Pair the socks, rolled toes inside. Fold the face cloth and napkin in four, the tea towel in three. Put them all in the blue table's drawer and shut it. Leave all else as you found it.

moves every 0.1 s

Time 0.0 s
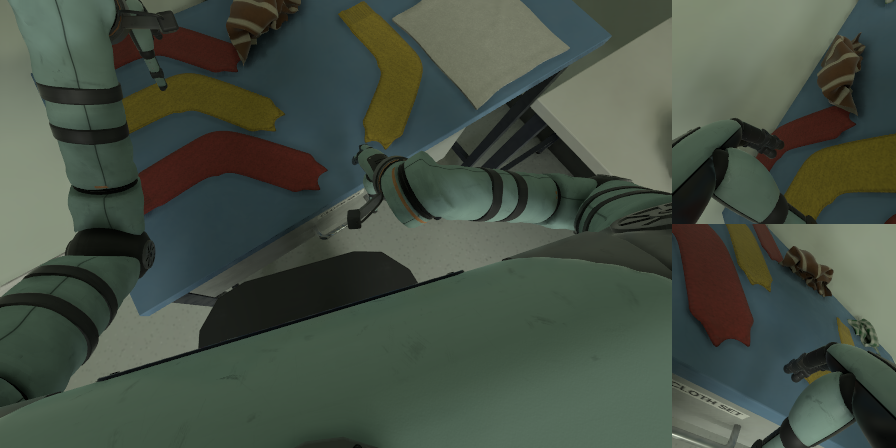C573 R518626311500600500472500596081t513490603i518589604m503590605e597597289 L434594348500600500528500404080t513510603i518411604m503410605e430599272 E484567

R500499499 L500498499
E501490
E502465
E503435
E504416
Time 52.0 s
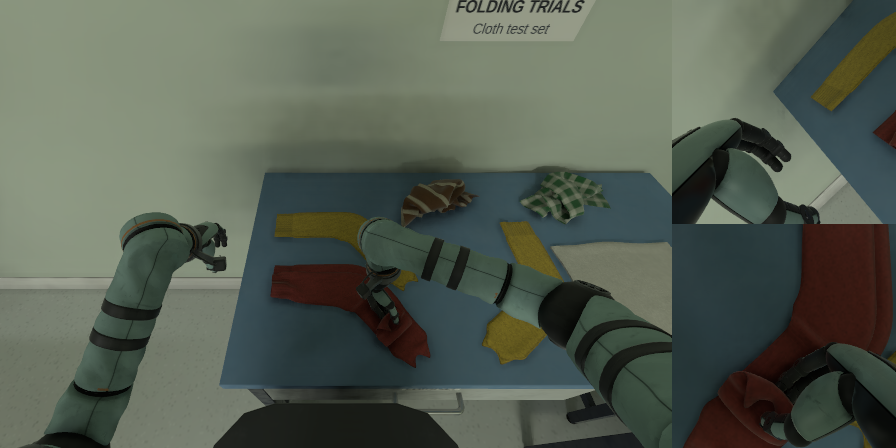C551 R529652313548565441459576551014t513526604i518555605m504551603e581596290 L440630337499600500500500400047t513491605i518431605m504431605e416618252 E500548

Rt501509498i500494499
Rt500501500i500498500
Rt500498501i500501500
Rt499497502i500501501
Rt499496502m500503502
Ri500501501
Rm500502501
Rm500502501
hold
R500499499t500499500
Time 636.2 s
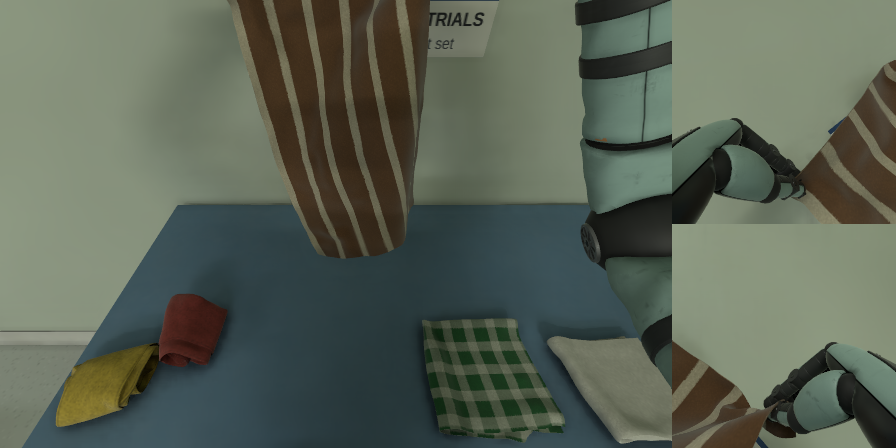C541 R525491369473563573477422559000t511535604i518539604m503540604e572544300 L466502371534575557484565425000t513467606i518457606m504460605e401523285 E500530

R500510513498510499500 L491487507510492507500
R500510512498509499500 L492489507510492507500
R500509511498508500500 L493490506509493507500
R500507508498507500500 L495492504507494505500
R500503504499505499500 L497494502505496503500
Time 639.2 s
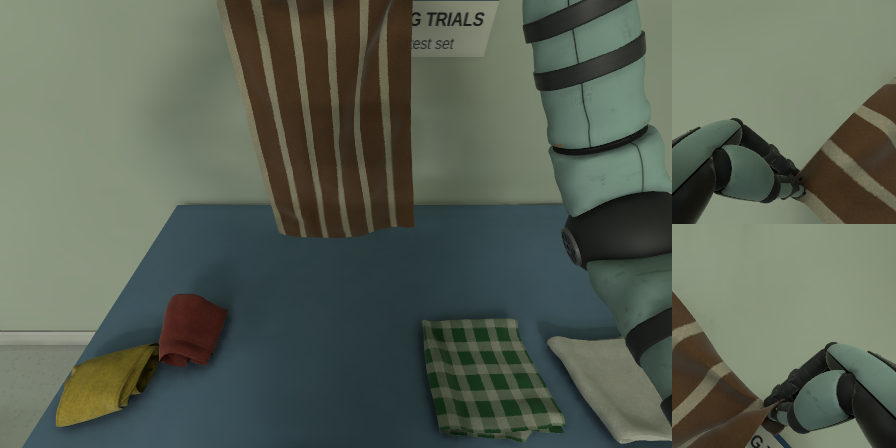C541 R525497376486566573486425565000t511535604i518539604m503540604e568545301 L461497376516566573485575435000t513466606i518456606m504460605e402522286 E500530

hold
hold
hold
hold
hold
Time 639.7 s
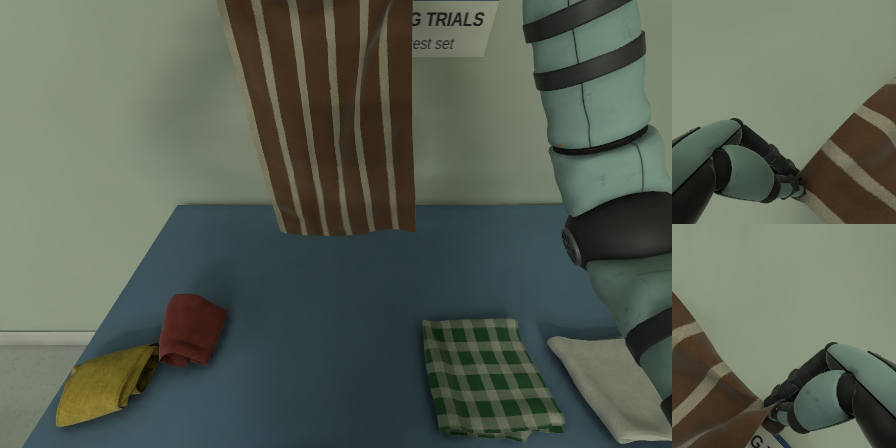C541 R525497376486566573486425565000t511535604i518539604m503540604e568545301 L461497376516566573485575435000t513466606i518456606m504460605e402522286 E500530

hold
hold
hold
hold
hold
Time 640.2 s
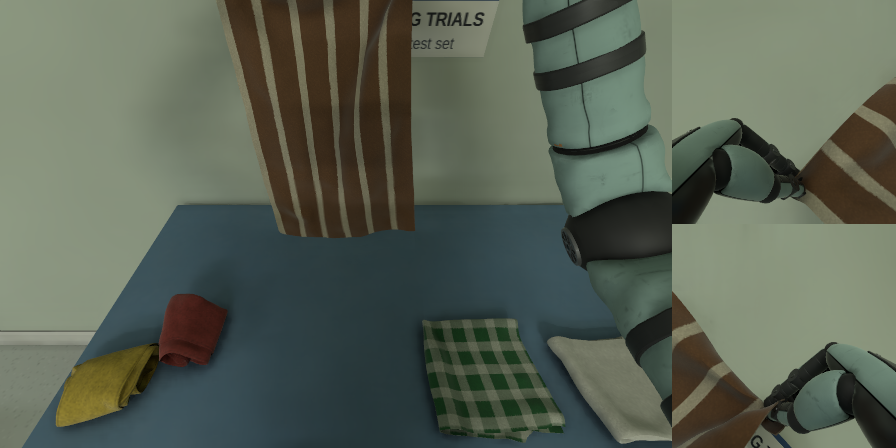C541 R525497376486566573486425565000t511535604i518539604m503540604e568545301 L461497376516566573485575435000t513466606i518456606m504460605e402522286 E500530

hold
hold
hold
hold
hold
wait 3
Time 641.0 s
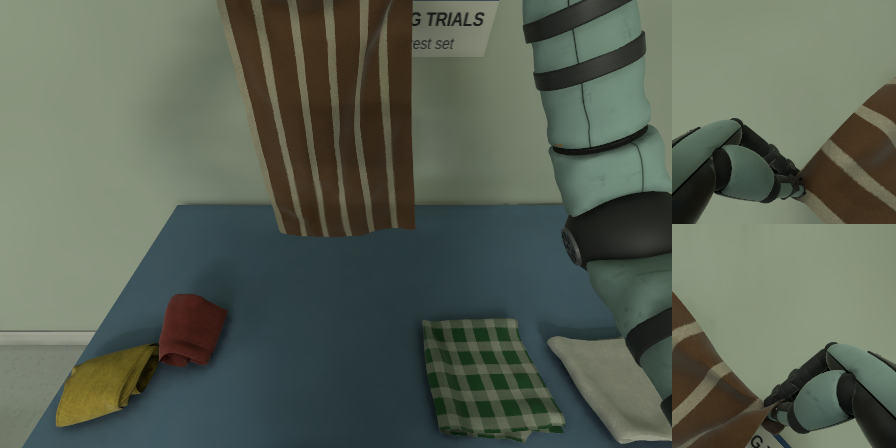C541 R525497376486566573486425565000t511535604i518539604m503540604e568545301 L461497376516566573485575435000t513466606i518456606m504460605e402522286 E500530

hold
hold
hold
R501499499500498500500 L501499499
R501500499500496500500 L500499500
R502501500500493501500 L500500501
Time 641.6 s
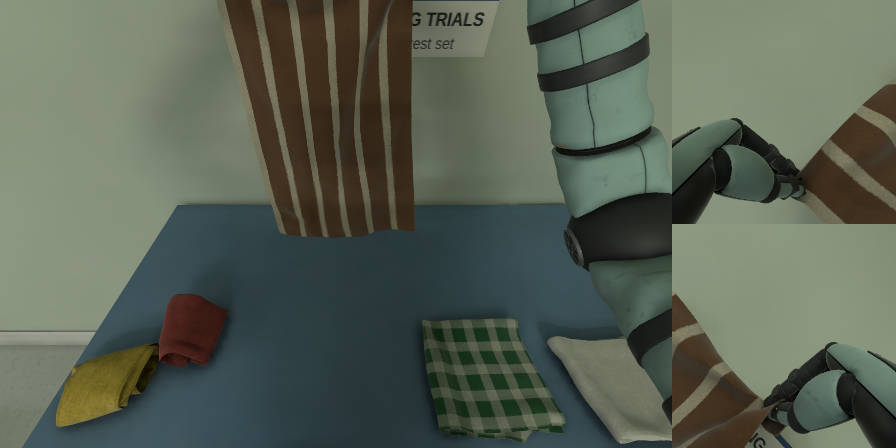C541 R525497376482566573483425564000t511535604i518539604m503540604e569545301 L461497376516566573485575435000t513466606i518456606m504460605e402522286 E500530

R502502501500490500500 L501500501
R502502502500489500500 L501500501
R502502502500489500500 L500500501
R502502501500488500500 L500500501
R501502501500488500500 L500500501
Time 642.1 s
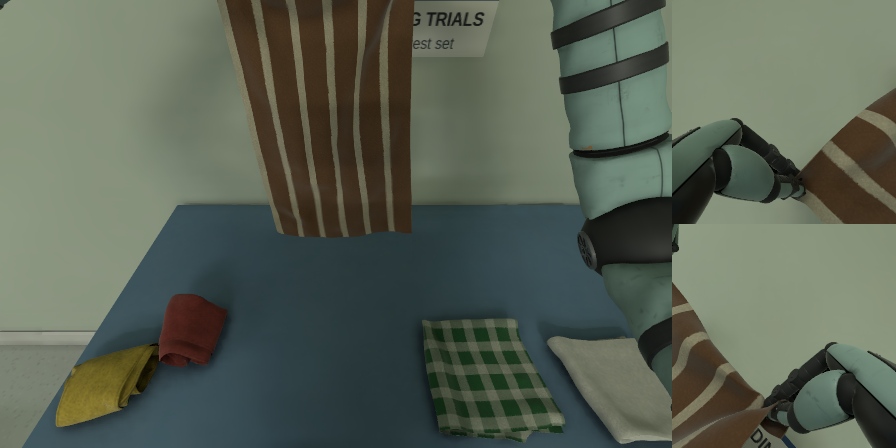C541 R525499378467567567470425559000t511535604i518539604m503540604e572546300 L461498378516566573485575435000t513466606i518456606m504460605e403523287 E500530

R501502502500488500500 L500500501
R502503502500488500500 L500500501
R502503502500488500500 L500500501
R501503502500489500500 L500500501
R501502502500489500500 L500500501
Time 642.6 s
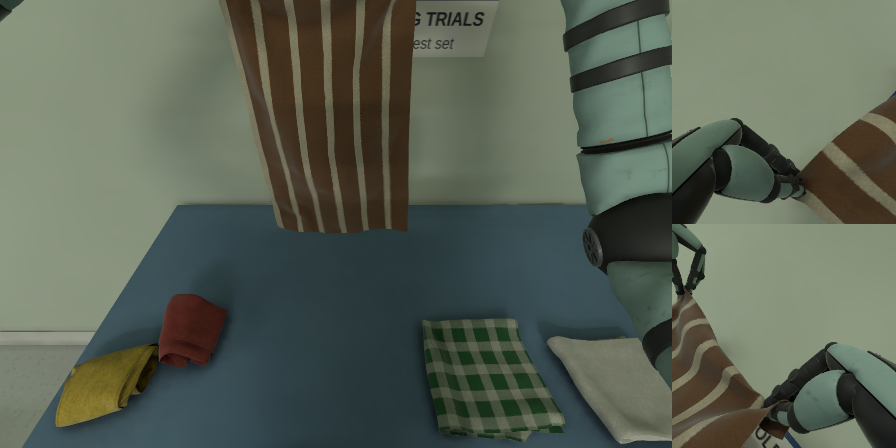C541 R525501379454567559458426552000t510535604i518538604m503541605e573546300 L461499379516567573485575435000t513466606i518456606m504460605e403523287 E500530

R501502502500488500500 L500500501
R501502502500488500500 L500500502
R501503502500488500500 L501500502
R501503502500488500500 L501500501
R501502502500489500500 L500500501
